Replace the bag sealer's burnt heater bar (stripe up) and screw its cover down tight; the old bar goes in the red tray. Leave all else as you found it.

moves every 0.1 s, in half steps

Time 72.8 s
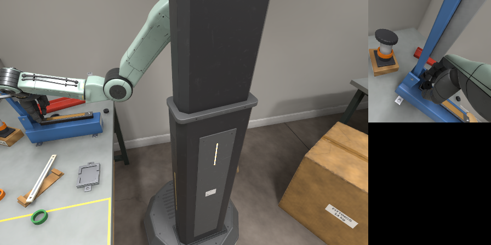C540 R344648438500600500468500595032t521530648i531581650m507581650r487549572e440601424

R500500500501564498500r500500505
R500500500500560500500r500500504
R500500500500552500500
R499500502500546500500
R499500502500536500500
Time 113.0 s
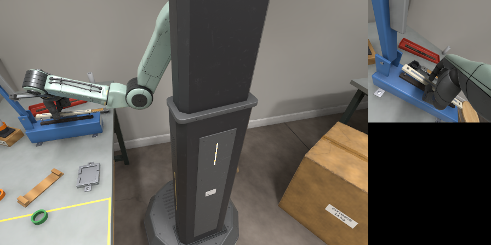C540 R363651443497600499479500598005t523538629i524570631m508554576r487551568e459614428

R500500500501494498500
R500500500501496498500
hold
hold
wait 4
R500500500502500496500
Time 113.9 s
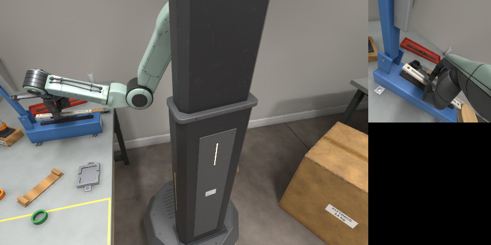C540 R363651443498600499476500597005t523538629i524570631m508554576r487551568e459614428

R500502500501500494500
R500502500501500494500
R500500500502500494500t500506498i501495498
R499500497502500496500t500507497i501494497
R501506498i501493497
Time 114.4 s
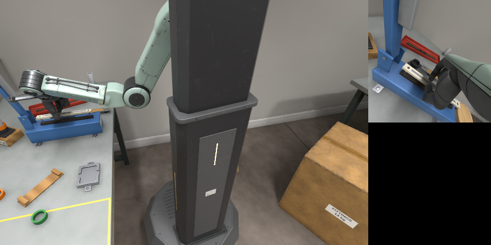C540 R363651443503600501476500597005t523538629i524570631m508554576r487551568e456612427

R502510501t501508496i501492496m500500499
R502510501t501509496r500501500
R500512500i502491495
Ri502491496
hold
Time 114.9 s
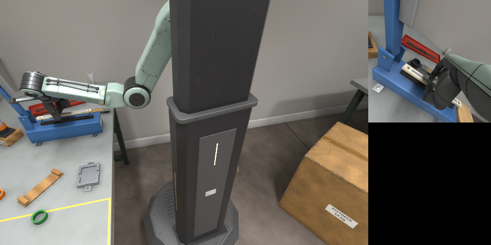C540 R363653443503600501476500597004t523539627i524570630m508554576r487552567e456612427

hold
R502508501
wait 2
R502504501501504498500
R502502501501506498500
hold
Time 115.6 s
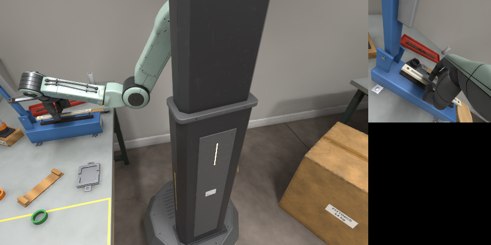C540 R363653443503600501478500598004t523539628i525570631m508554576r487552567e456612427

R501504503
hold
R501504503
hold
R501500498
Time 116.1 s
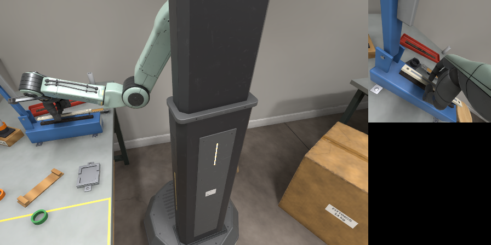C540 R363653443504600501478500598004t523539628i525570631m508554576r487552567e456612427

R502500496
R502500496
hold
R500500500
R500504500
R500506500
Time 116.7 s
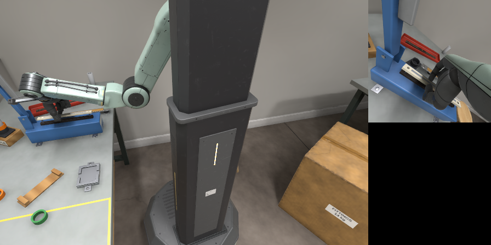C540 R364654443504600501478500598004t523539628i525570631m508554576r487552567e456612427

R500504500
R500502500
hold
hold
hold
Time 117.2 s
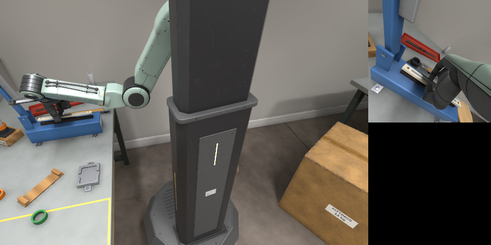C540 R364655443504600501478500598004t523539628i525570631m508554576r487552567e456612427

R500502500
hold
R500502500
R500504500
R501504498
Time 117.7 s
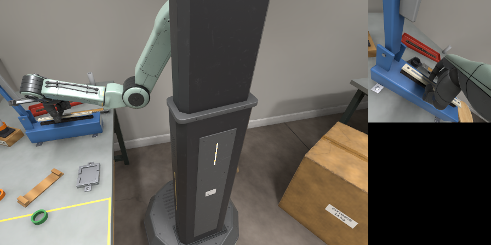C540 R363655443503600501478500598004t523539628i525570631m508554576r487552567e456612427

hold
hold
R500504500
R501506503
hold
hold
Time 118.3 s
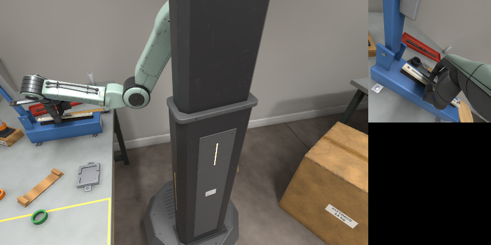C540 R363656443503600501478500598004t523539628i525570631m508554576r487552567e456612427

R500502500
R500506500
R500510500t502508498i501490495
R500510500
R500508500
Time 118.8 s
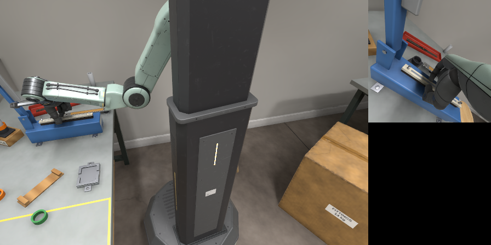C540 R363658443504600501478500598004t523539629i524570631m508554576r487552567e456612427

hold
hold
hold
R500504500499500502500t501505498i501495497
R503502499498500504500t500501500i500499500
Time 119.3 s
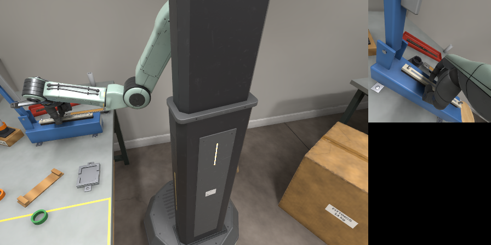C540 R363658443502600501478500598005t523538629i524570631m508554576r487552567e457613427

R503502499498500504500t500499500i500501500
R500502500498500504500
R500502500498500504500t500499500i500501500
R502498501498500504500t500499500i500501500
R502488501t500495500i499505500m500500501r500500501
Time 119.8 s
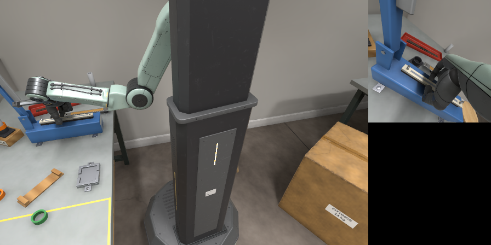C540 R364658443499600499478500598008t523536629i524572631m508554576r487552567e459614428

R500474500t500491500i499512499m500499506r500498505
R500452500t499490500i498512499m500499507r500499506
R500436500t499495500m500500507r500499506
R500444500t499500500m500500507r500499506
R500464500500500500500m500499506r500498505
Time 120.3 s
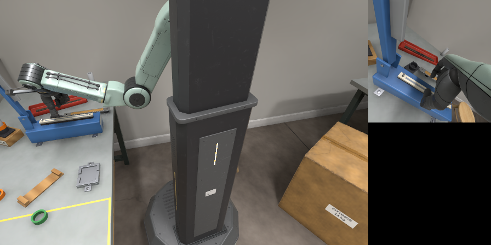C540 R364645443499600499478500598022t522527629i522585630m508553586r487550576e457613427

R500484500m500499505r500498504
Rr500499503
Ri500499500
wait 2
Rt501498504i500504507m500500505
Rt501487515i501517517m499506526
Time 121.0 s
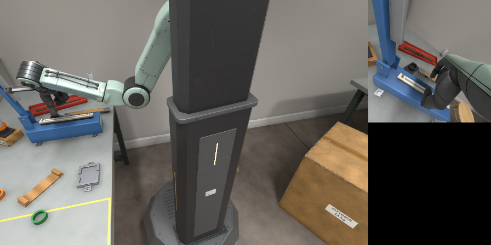C540 R364643443499600499478500598021t522528630i522585632m508552590r487548580e456612427

Rt500473519i503531518m498533551
Rt497464513i505534510m499560552
Rt499473505i506520503m501564533
Rt498486500i506507501m503539510
Rt499494499i504503500m502520501
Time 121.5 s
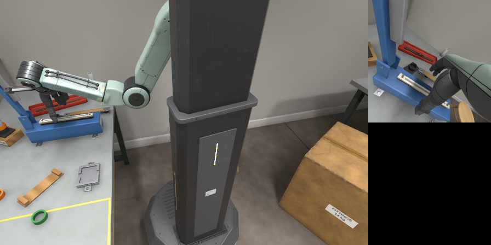C540 R364643443499600499478500598112t521489648i529623650m507618650r487548580e456612427

hold
hold
R500500500501500503500t500502501i500497501m500498500
R501498503499500506500t500506501i500493501m500493500
R505496509498500510500t500509501i500490501m500490500
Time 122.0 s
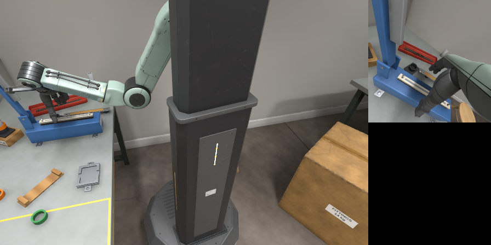C540 R363643443497600500478500598115t520488648i531623650m508624650r487548580e457613427

R509492519496500514500t499511501i500490500m500489500
R517494540494500524500t499509500i500491499m500489500
R526500561492500534500i500491499m500489500
R536502583491500535500t500504499i500491500m500489500
R539502596493500532500t500503498i500490500m500489500
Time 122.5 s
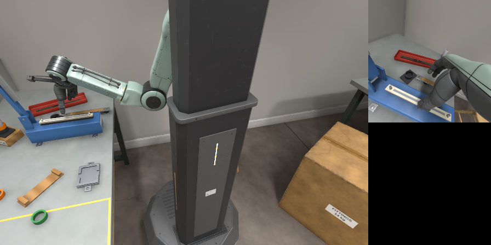C540 R368642456473596493478501597084t519502649i531605650m508605650r487548580e474620434

R536510592498500521500t500506500i500489500m500489500
R528522580t500509500i500489500m500489500
R518540560501500498500t500510500i500489500m500489500
R511558540502500494500t500510500i500495500m500494500
R506564520t500510500i500495500m500495500
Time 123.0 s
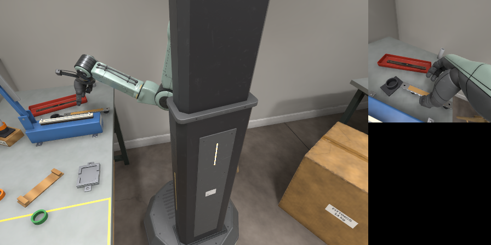C540 R374649475466593491477501597058t519512649i531590650m508589650r487548580e486623438

R504558506t500510500i500496500
R502540501t500505500i500499500m500499500
R500520500t500503499i500496499m500497499r500500499
R500508500t500501500i500499500m500499500r499500500
Rt500504500r499500500
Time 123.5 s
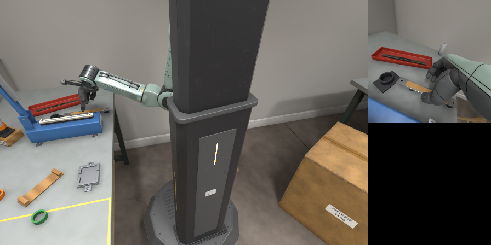C540 R375660477466594492477500597043t519523648i531585650m508585650r487548579e488624438

Rt500504500i500499500m500499500r500500499
Rt501511498i500495499m500496498r501500497
Rt500501500i500500499m500501500r501500500
R500500500t500499500i500502500
Rm500503501
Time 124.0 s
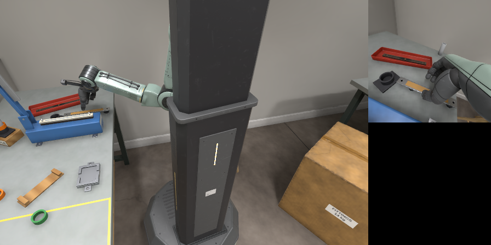C540 R375660477466594492477500597037t520528648i531584649m508585650r487548579e488624438

hold
R500500500501500498500
R500502500500500496500
R500504500501500492500
R502508501504500486500
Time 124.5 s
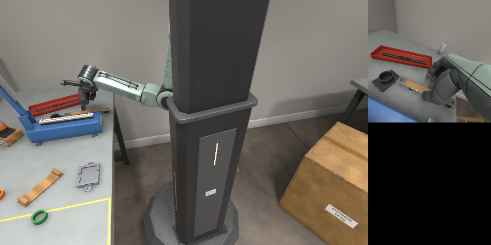C540 R375661477469595492477500597040t519526648i531586650m508586650r487548579e487623438

R502512501504500482500
R502520501503500484500
R500526500503498488500
R501532498503498493500
R500532500502500496500
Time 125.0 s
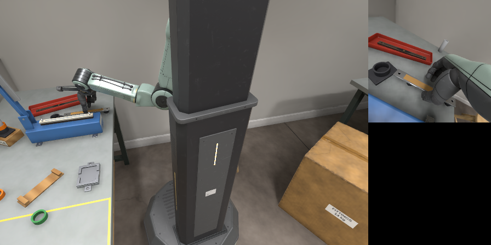C540 R376667477482598496476500597040t519526648i531586650m508586650r487548579e482623438

R500524500
R500514500501500498500
hold
hold
hold
R500500500501500498500t500503500i500498500m500497500
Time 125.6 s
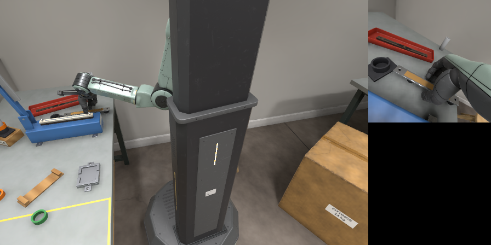C540 R376671477483599496477500597040t519526648i531586650m508586650r487548579e482622438

R500500500500500496500t500505500i500496500m500495500
R498500499501500494500m500495500
R499500502502500494500t500504500i500496500m500495500
R500500500502500496500t500503500i500496500m500495500
Rt500503500m500495500
